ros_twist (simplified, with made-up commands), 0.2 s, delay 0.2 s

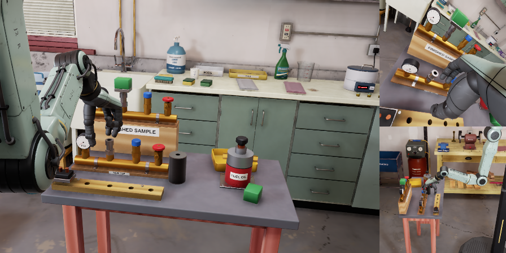R 546 186 153, 0 0 -100, 100 -1 0, 70, tips 19 12 148, 31 101 150, 8 101 150, -13 49 80. Base. Camera -210 -403 530, 87 35 -34, 39 -92 5

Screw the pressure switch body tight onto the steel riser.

twist: {linear: {x: -0.161, y: 0.150, z: -0.056}, angular: {x: 0.01, y: -0.02, z: 0.56}}
gripper: {position: 0.070}
thumb: {thumb_x: 0.000, thumb_y: 0.000, thumb_z: 0.000}
index: {index_x: 0.000, index_y: 0.000, index_z: 0.000}
middle: {middle_x: 0.000, middle_y: 0.000, middle_z: 0.000}
ring: {ring_x: 0.000, ring_y: 0.000, ring_z: 0.000}
cmd_vel: {linear: {x: 0.000, y: 0.000}, angular: {z: 0.00}}
